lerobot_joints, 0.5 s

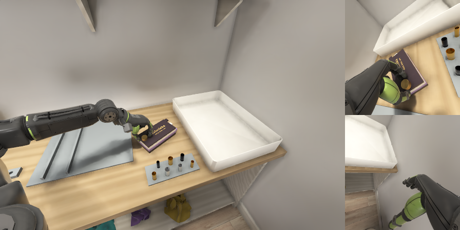R joints 90 82 -61 133 -99 87 -130, 378 -303 242, 0 0 -100, 100 0 0, 96, tips 15 -12 123, 21 106 124, 4 106 125, -13 107 122, -28 104 102. L joints 74 80 -83 111 78 -44 10, 468 332 71, 3 -2 -100, -91 41 -4, 34, tips 15 -22 124, 24 -71 125, 6 -71 126, -10 -39 64, -21 -39 59. Torso joints 342. Base. Camera 101 34 544, 73 31 -61, 39 -92 0
{"right_j1.pos": 89.7, "right_j2.pos": 81.9, "right_j3.pos": -61.1, "right_j4.pos": 133.4, "right_j5.pos": -99.3, "right_j6.pos": 87.4, "right_j7.pos": -129.6, "right_grip.pos": 100, "right_thumb_x.pos": 14.9, "right_thumb_y.pos": -12.0, "right_thumb_z.pos": 123.1, "right_index_x.pos": 21.1, "right_index_y.pos": 105.7, "right_index_z.pos": 124.2, "right_middle_x.pos": 3.9, "right_middle_y.pos": 106.3, "right_middle_z.pos": 125.3, "right_ring_x.pos": -12.5, "right_ring_y.pos": 106.7, "right_ring_z.pos": 121.6, "right_little_x.pos": -28.1, "right_little_y.pos": 104.4, "right_little_z.pos": 102.2, "left_j1.pos": 73.7, "left_j2.pos": 79.5, "left_j3.pos": -82.6, "left_j4.pos": 110.7, "left_j5.pos": 78.5, "left_j6.pos": -44.1, "left_j7.pos": 9.6, "left_grip.pos": 35, "left_thumb_x.pos": 14.9, "left_thumb_y.pos": -22.3, "left_thumb_z.pos": 124.4, "left_index_x.pos": 23.9, "left_index_y.pos": -71.1, "left_index_z.pos": 125.5, "left_middle_x.pos": 6.3, "left_middle_y.pos": -71.5, "left_middle_z.pos": 125.5, "left_ring_x.pos": -9.8, "left_ring_y.pos": -39.3, "left_ring_z.pos": 64.1, "left_little_x.pos": -21.2, "left_little_y.pos": -38.9, "left_little_z.pos": 58.7, "t1.pos": 342.0, "forward.pos": 0.0, "left.pos": 0.0, "turn_left.pos": 0.0}

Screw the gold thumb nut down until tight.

{"right_j1.pos": 89.7, "right_j2.pos": 82.0, "right_j3.pos": -61.1, "right_j4.pos": 133.4, "right_j5.pos": -99.3, "right_j6.pos": 87.3, "right_j7.pos": -129.6, "right_grip.pos": 100, "right_thumb_x.pos": 14.9, "right_thumb_y.pos": -12.0, "right_thumb_z.pos": 123.1, "right_index_x.pos": 21.1, "right_index_y.pos": 105.6, "right_index_z.pos": 124.2, "right_middle_x.pos": 3.9, "right_middle_y.pos": 106.3, "right_middle_z.pos": 125.3, "right_ring_x.pos": -12.6, "right_ring_y.pos": 106.7, "right_ring_z.pos": 121.6, "right_little_x.pos": -28.2, "right_little_y.pos": 104.3, "right_little_z.pos": 102.2, "left_j1.pos": 71.0, "left_j2.pos": 71.1, "left_j3.pos": -80.2, "left_j4.pos": 121.8, "left_j5.pos": 41.5, "left_j6.pos": -76.4, "left_j7.pos": 79.6, "left_grip.pos": 36, "left_thumb_x.pos": 14.7, "left_thumb_y.pos": -22.4, "left_thumb_z.pos": 124.4, "left_index_x.pos": 23.8, "left_index_y.pos": -71.3, "left_index_z.pos": 125.5, "left_middle_x.pos": 6.3, "left_middle_y.pos": -71.9, "left_middle_z.pos": 125.6, "left_ring_x.pos": -9.7, "left_ring_y.pos": -40.3, "left_ring_z.pos": 65.7, "left_little_x.pos": -20.8, "left_little_y.pos": -39.0, "left_little_z.pos": 59.1, "t1.pos": 342.0, "forward.pos": -0.1, "left.pos": 0.1, "turn_left.pos": 0.0}
